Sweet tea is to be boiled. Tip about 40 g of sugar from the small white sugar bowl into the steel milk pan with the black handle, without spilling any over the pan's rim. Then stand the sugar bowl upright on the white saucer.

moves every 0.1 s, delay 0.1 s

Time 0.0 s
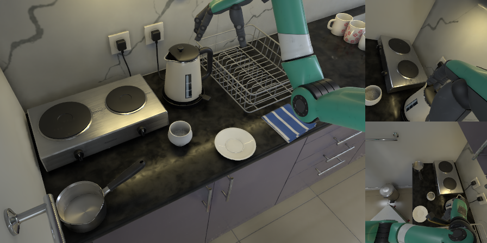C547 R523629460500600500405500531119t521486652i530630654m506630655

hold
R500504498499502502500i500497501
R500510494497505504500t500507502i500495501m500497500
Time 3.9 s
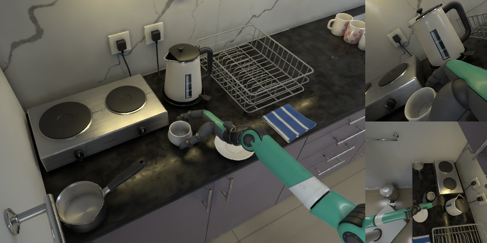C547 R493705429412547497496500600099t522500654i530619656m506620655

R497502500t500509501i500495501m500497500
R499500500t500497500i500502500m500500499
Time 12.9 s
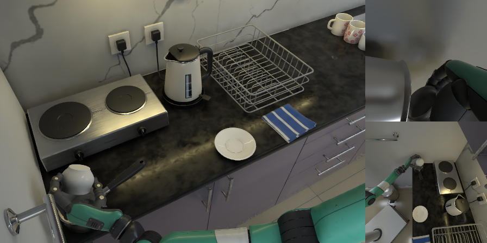C547 R418682363460505592420448468077t523509653i530605655m505607654

R501489501496502508500
R502484501494504512500
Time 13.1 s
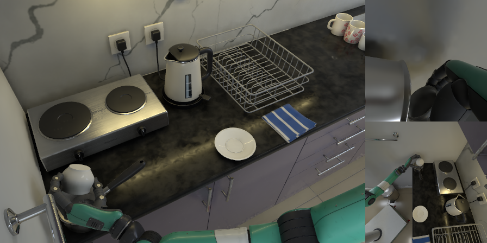C547 R418681363461504592422446469077t523509653i530605655m505607654

R504483503493505514500
R506482505492505515500
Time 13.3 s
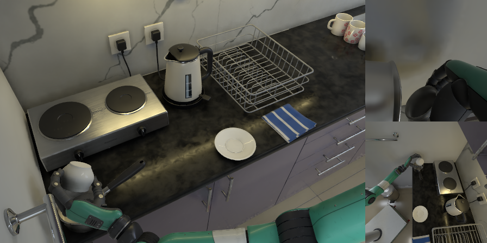C547 R419678364463505593426438474077t523509653i530605655m505607654

R509481506492505515500
R513483508492505515500
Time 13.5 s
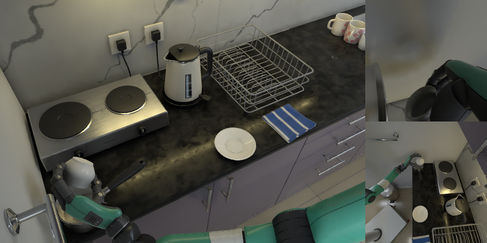C547 R420674365465506594433428480077t523509653i530605655m505607654

R516484510492505515500
R519484512492505515500
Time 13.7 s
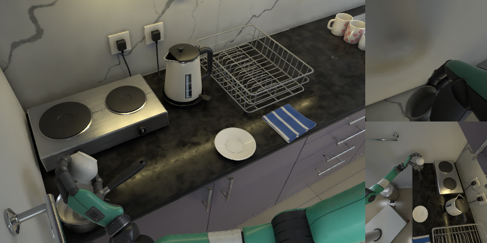C547 R423671366468508594441420487077t523509653i530605655m505607654

R522485514492506515500
R525486516492506515500
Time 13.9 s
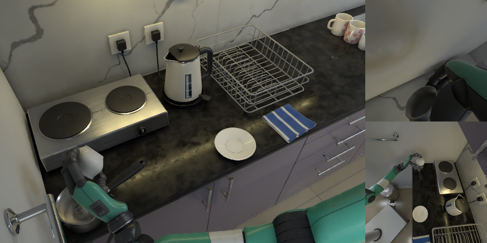C547 R428667369470511595451413494077t523509653i530605655m505607654

R528487517493505516500
R532489518493505515500
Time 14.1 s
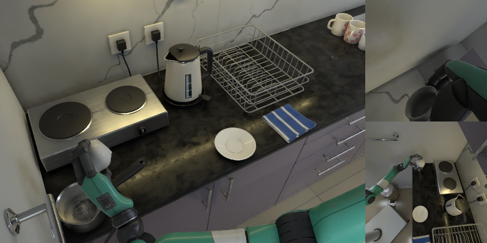C547 R433664372473513595462408502077t523509653i530605655m505607654

R534490519492506515500
R537492521492506515500
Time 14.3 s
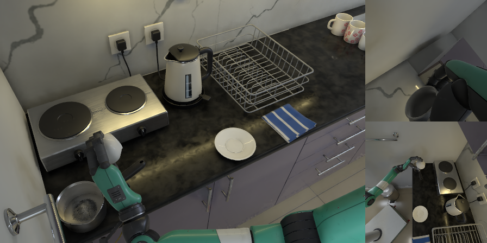C547 R440662376474515595473404508077t523509653i530605655m505607654

R538493522493506515500
R541495522493506515500
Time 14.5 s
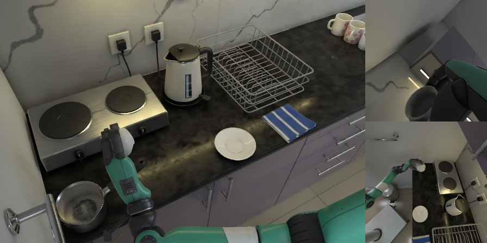C547 R449660380476518595485402515077t523508653i530604655m505607654

R542497523492506515500
R544499524492506515500
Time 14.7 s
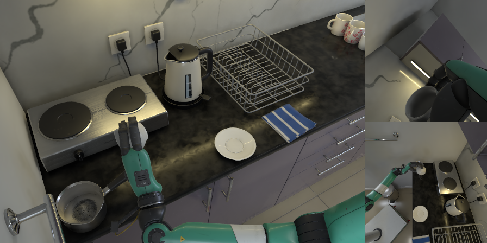C547 R458659385477521595498402521077t523508653i530604655m505607654

R545501523493505515500
R545503523493505515500
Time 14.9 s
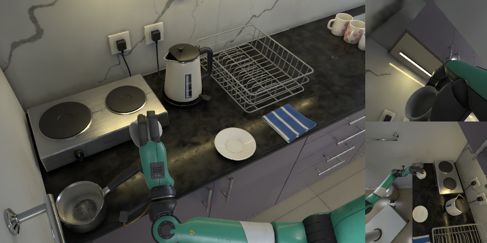C547 R468659390478524594510404527077t522508653i530604655m505607654

R546504524492506515500
R545506523492506515500
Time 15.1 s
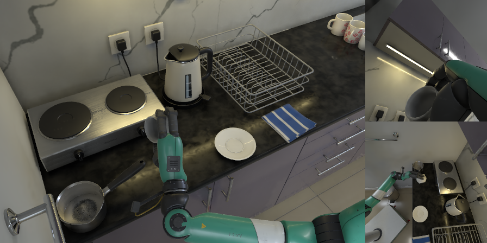C547 R478660394478527594522408532077t522508653i530604655m505607654

R545508522492506515500
R544510522492506515500
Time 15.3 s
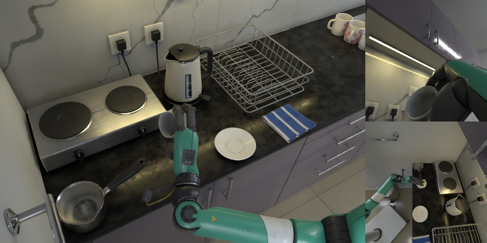C547 R488662399478530593534413536077t522508653i530604655m505607654

R544512521492506515500
R542514520492506514500
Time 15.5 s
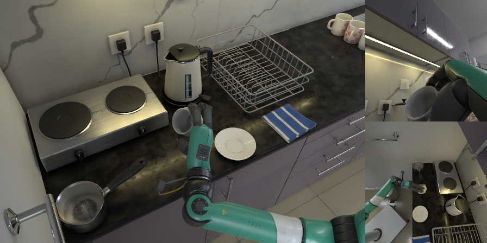C547 R498664403478533592546421540077t522508653i530604655m505607654

R541515519492506514500
R538517518492506515500
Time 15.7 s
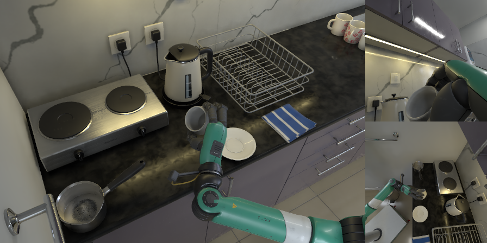C547 R508667408477536590556429543077t522509653i530604655m505607654

R536518516493506515500
R533519515492506515500
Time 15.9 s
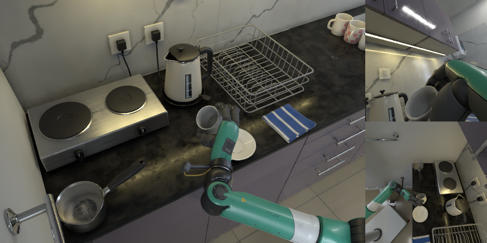C547 R517671411477539589566439544077t522509653i530604655m505607654

R530520513492505515500
R527520511492505514500
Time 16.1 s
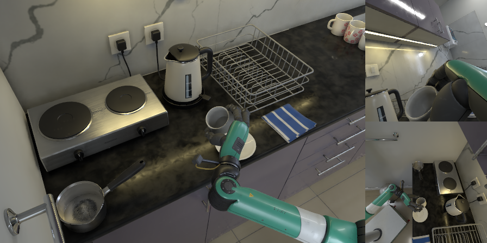C547 R524676414475541588574450544077t522509653i530604655m505607654

R525521510492506514500
R521521509492506515500
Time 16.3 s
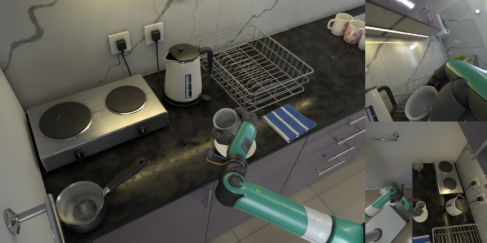C547 R530680416473543586581461544077t522509653i530604655m505607654

R518520507491505515500
R514520505491505514500
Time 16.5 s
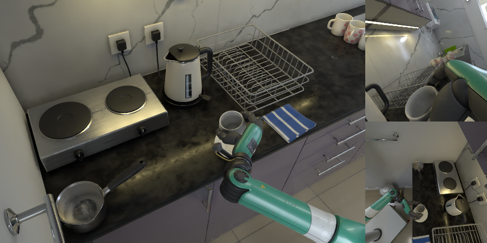C547 R535685418472544585587474542077t522509653i530604655m505607654

R511519503492505514500
R508519502494504510500
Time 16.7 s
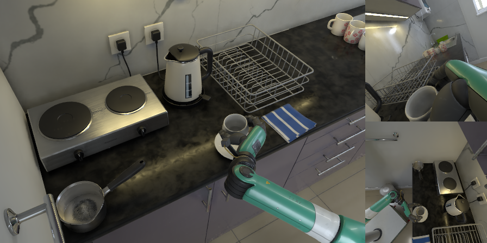C547 R538690419469546583590487541077t522509653i530605655m505608654

R506518502497502506500
R503511501
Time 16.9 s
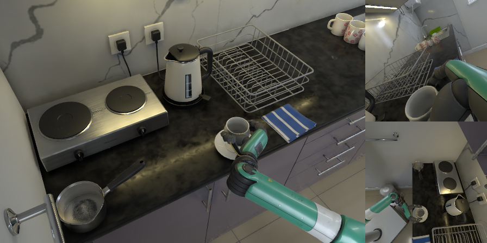C547 R540695420467547582592497538077t522509653i530605655m505608654

hold
hold
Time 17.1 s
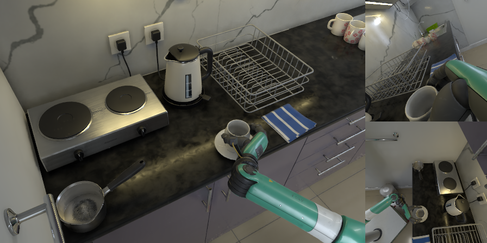C547 R541697420467547582593500538077t522509653i530605655m505608654

R500500500499500500500
hold
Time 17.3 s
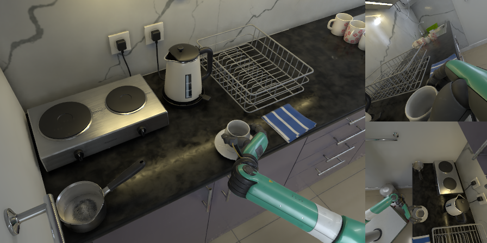C547 R541697420467547582593500538077t522509653i530605655m505608654

R500499500
Rt503530497m500490499
hold
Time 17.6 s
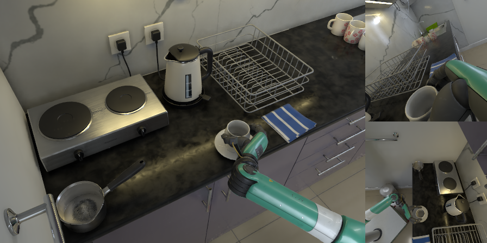C547 R541698420467548581593500538077t522509653i530605655m505608654

R500503500
R500510500
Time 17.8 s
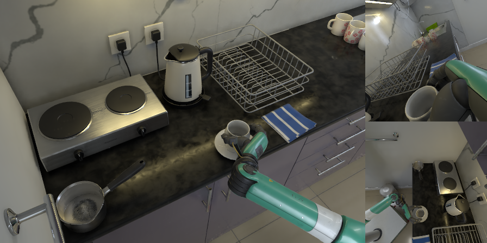C547 R541698420467548581593500538077t522509653i530605655m505607654

R500513500
R500512500
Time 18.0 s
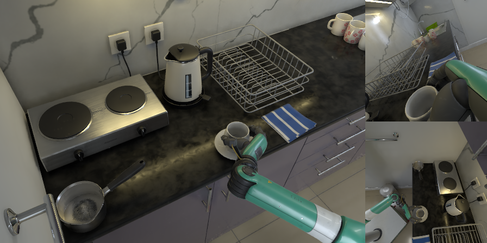C547 R541701420467548581593500538077t522509653i530605655m505607654

R500510500
R500507500
